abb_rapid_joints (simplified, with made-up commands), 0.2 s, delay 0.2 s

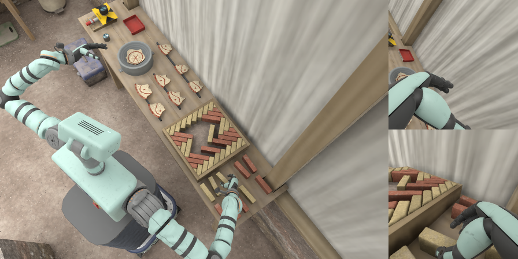R joints -4 80 -21 107 104 -21 22, 401 -364 867, 6 59 -80, 99 -10 0, 24, tips 13 14 104, 13 65 105, 5 37 62. L joints -36 86 77 130 113 -56 136, 377 331 1323, 56 -82 -10, -74 -55 38, 81, tips 13 10 103, 18 -89 104, 3 -89 105. Torso joints 280. Base. Camera 20 -487 2343, 30 26 -92, 65 -76 0
T_ROB_R: MoveAbsJ [-4.5,79.8,-20.5,107.3,103.7,-20.6,21.6], v10, fine, tool0;
T_ROB_R: g_MoveTo 24.3;
T_ROB_R: Set_thumb [12.8,13.9,104.1];
T_ROB_R: Set_index [12.6,64.7,105.3];
T_ROB_R: Set_middle [4.8,36.8,62.1];
T_ROB_L: MoveAbsJ [-36.3,85.7,77.1,129.6,113.4,-55.6,136.2], v10, fine, tool0;
T_ROB_L: g_MoveTo 80.6;
T_ROB_L: Set_thumb [12.7,10.3,103.3];
T_ROB_L: Set_index [17.8,-89.0,104.3];
T_ROB_L: Set_middle [3.4,-89.5,105.3];
Set_torso [279.6];
Set_base [0.0,0.0,0.0];

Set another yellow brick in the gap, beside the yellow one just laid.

T_ROB_R: MoveAbsJ [-3.9,77.6,-21.5,105.8,102.9,-20.9,20.4], v60, fine, tool0;
T_ROB_R: g_MoveTo 16.8;
T_ROB_R: Set_thumb [12.7,18.9,104.1];
T_ROB_R: Set_index [12.6,59.7,105.3];
T_ROB_R: Set_middle [4.8,36.9,61.7];
Set_base [0.0,-0.1,0.0];
